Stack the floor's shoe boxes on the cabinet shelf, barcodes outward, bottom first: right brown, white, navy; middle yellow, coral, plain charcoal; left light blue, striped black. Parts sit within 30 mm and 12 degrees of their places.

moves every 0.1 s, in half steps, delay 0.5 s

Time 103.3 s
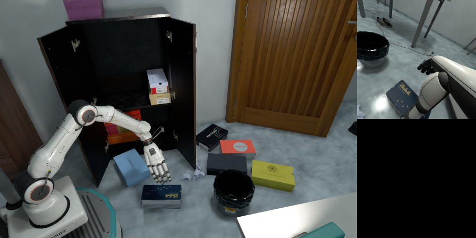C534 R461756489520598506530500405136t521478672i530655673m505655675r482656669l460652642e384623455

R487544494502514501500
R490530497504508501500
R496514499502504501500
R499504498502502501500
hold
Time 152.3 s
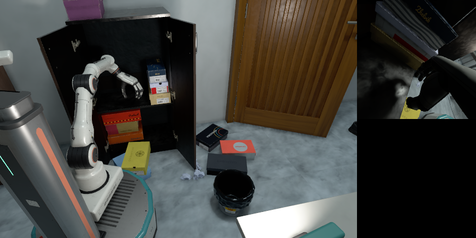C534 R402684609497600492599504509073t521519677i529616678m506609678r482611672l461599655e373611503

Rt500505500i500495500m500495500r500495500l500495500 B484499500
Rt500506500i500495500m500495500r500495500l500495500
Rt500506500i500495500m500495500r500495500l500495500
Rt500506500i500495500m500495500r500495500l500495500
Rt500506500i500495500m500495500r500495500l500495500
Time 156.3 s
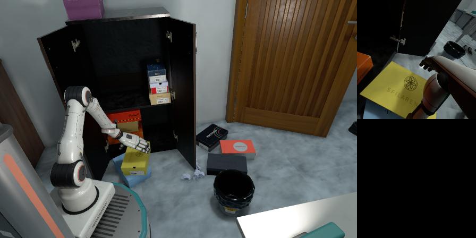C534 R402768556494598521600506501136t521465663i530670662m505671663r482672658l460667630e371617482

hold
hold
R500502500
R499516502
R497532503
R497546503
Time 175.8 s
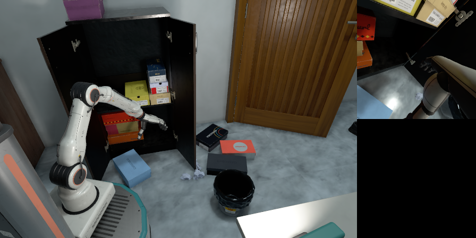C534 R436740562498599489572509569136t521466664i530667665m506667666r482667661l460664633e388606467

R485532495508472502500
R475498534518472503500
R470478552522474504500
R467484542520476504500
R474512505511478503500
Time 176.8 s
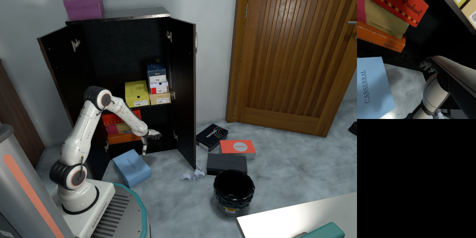C534 R430764557502600496524503597136t521466664i530667665m506667666r482668661l460664633e398614472

R472550440498480506500
R473542444500482506500
R477534451501486504500
R480526461501490504500
R482520470499492504500
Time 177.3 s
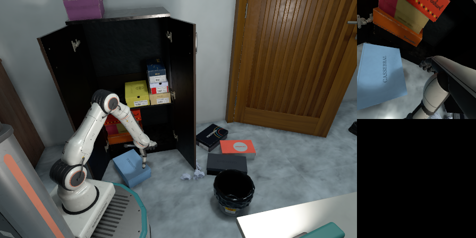C534 R425780541499600494504506600136t521466664i530667665m506667666r482668661l460664633e405620474

R487514480499494502500
R493506488
R498502493499498502500
hold
hold
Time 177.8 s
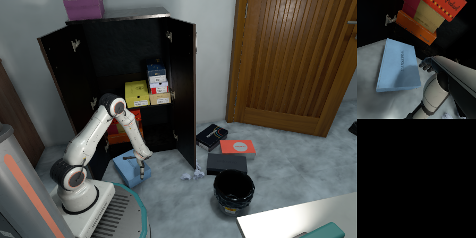C534 R418791528496600494489505599136t521466664i530667665m506667666r482668661l460664633e412626475

R498498499
hold
B500499499
B504494492
B510484479
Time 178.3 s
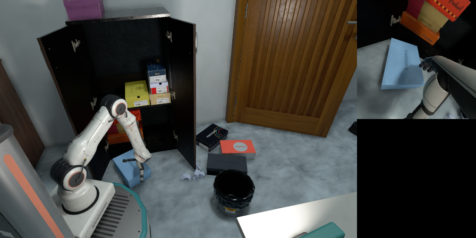C534 R417792526495600494486505599136t521466664i530667665m506667666r482668661l460664633e413627475

B517471463
B523460450
B526453441
B528449436
B529448433
B528450435
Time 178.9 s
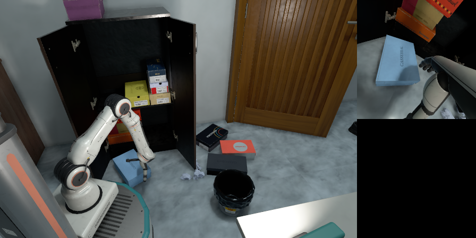C534 R427792525495600494490505599136t521466664i530667665m506667666r482668661l460664633e419627474

R500498500 B525454440
B522460449
B517470461
B511482476
B505493491
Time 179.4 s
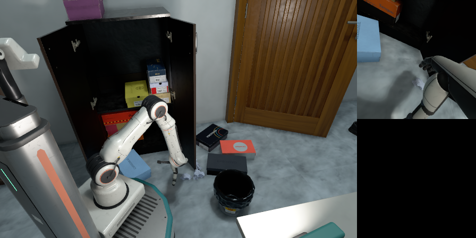C534 R485792513493600495514505599136t521466664i530667665m506667666r482668661l460664633e463627467

B508497503
B519493513
B533487520
B544482526
B551479531
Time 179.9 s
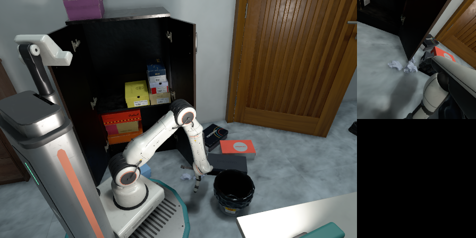C534 R519792499492600497529505596136t521466664i530667665m506667666r482668661l460664633e494627454

R500500500500500500500 B554478533
B556478534
B552480531
B546482528
B536485523
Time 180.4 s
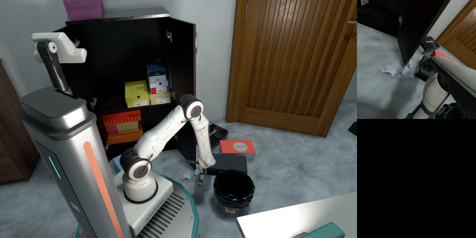C534 R527792514493600496522505597136t521466664i530667665m506667666r482668661l460664633e504627465

B525490516
B512495507
hold
hold
R500498500
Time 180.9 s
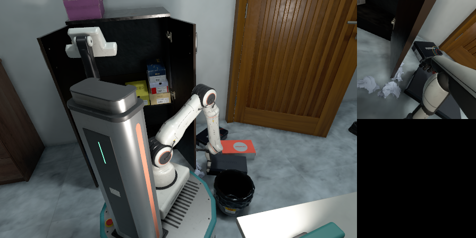C534 R539792542493600495510505599136t521466664i530667665m506667666r482668661l460664633e522627492

hold
hold
R511496514501504498500
R521492527500508494500
R523488534500510494500
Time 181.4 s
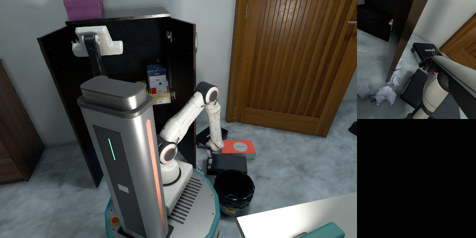C534 R540792547493600495509505600136t521466664i530667665m506667666r482668661l460664633e526627498

R523486536500510494500
R517486532500508494500
R512488524502504494500
R506492514501502496500
R502496507
R501498502
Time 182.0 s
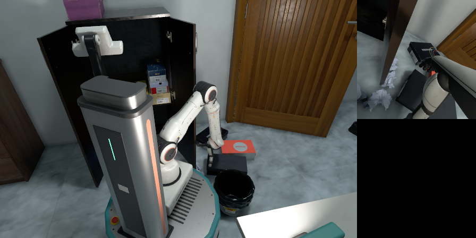C534 R544791552496600496514505599136t521466664i530667665m506667666r482668661l460664633e524627500

hold
hold
R500516500
R502536501
R499550502
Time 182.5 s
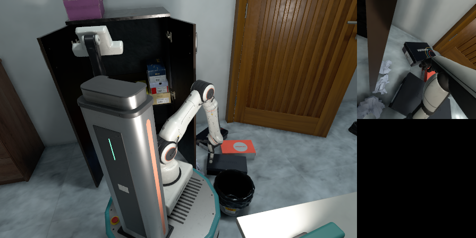C534 R547789558499600495518505598136t521466664i530667665m506667666r482668661l460664633e522626502

R501552502
R501550502
R501542502
R499534502
R500528500
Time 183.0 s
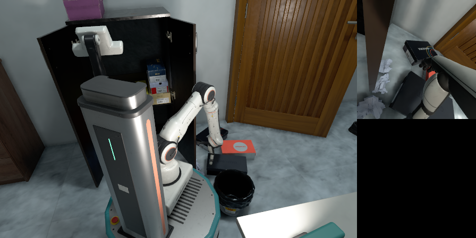C534 R547794558499600496518505598136t521466664i530667665m506667666r482668661l460664633e523630503

R500524500
R500520500
R500512500
hold
hold
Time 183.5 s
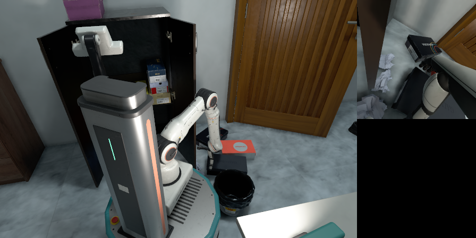C534 R547807559499600495518505598136t521466664i530667665m506667666r482668661l460664633e527641508

hold
hold
Rt500503502i500497502m500498502r500497502l500500501
Rt500505504i500495504m500496504r500494504l500498502
Ri500495504m500496504l500496504
Ri500495504m500495504r500495504l500494505
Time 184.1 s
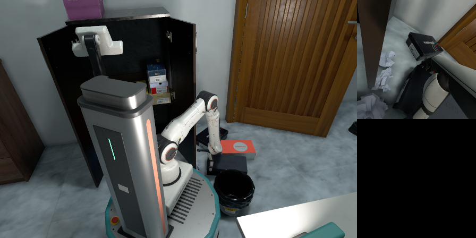C534 R547811559499600496518504598136t521466664i530667665m506667666r482668661l460664633e528645509

Rt500502501i500494504m500494504r500496503l500494505
Rt500502501i500493504m500494504r500495503l500494504
Rt500499499i500499500m500494503r500495503l500495504
Rt500497498m500494503r500495503l499493504
Rm500495503r500496503l499493505
Rm500495503r500495503l500495503
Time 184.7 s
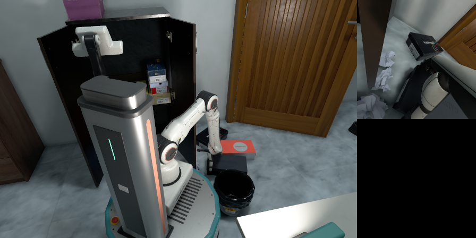C534 R547811559499600496518504598136t521471668i530660670m506661671r482661666l460658638e528645509

Rm500495501r500495502l500502499
Rm500499500r500494501
Rt500512504i500494502m500497500r500499500l500501499
Rt500524507i500488504m500493501r500498501
Rt500531509i500484505m500489502r500497501
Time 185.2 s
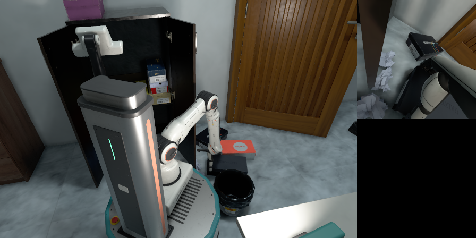C534 R547811559499600496518504598136t521468666i530659671m506652677r482653671l460647646e528645509

R500500500t499525506m500485502r501492502l500499501
R500504500t497523505r501490502
hold
Rt495523504l500497501
hold
